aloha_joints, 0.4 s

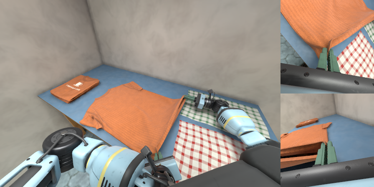R joints 47 47 -10 55 -43 62 -95, 604 -471 877, 73 68 -9, 68 -73 -2, 4. L joints 91 -8 -102 122 25 -105 126, 296 -129 884, 61 -28 -74, -7 -95 30, 4. Torso joints 424. Base. Head -14 40. Camera 187 -21 1343, 74 -19 -64, -25 -97 0
[1.596, -0.142, -1.786, 2.135, 0.429, -1.836, 2.201, 0.04, 0.828, 0.827, -0.177, 0.967, -0.757, 1.074, -1.665, 0.04, 0.424, 0.000, 0.000, 0.000, -0.249, 0.700]

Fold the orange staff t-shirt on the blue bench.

[1.589, -0.142, -1.792, 2.136, 0.421, -1.828, 2.205, 0.06, 0.821, 0.828, -0.172, 0.971, -0.754, 1.072, -1.668, 0.06, 0.424, 0.000, 0.000, 0.000, -0.249, 0.701]
